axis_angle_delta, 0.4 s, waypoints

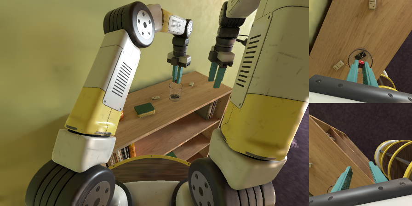R 522 -287 191, 0 0 -100, -100 -6 0, 50. L 663 -146 125, 0 0 -100, -66 -75 -1, 15. Camera -48 -4 516, 79 -2 -61, -3 -100 0

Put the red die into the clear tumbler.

right position: 0.0 0.0 0.0; rotation: -0.29 0.96 0.02 0.1
left position: 0.0 0.1 -4.5; gripper: 0.0
